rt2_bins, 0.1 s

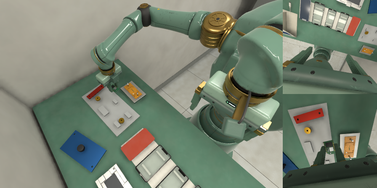R 445 -494 89, 1 -1 -100, -100 -9 -1, 29. L 409 -52 326, 0 0 -100, 0 -100 0, 110. Base. Camera 629 -62 657, -37 -44 -82, -72 69 -5

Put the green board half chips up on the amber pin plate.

0 112 137 127 128 128 120 209 128 128 128 128 128 128 0 128 128 128
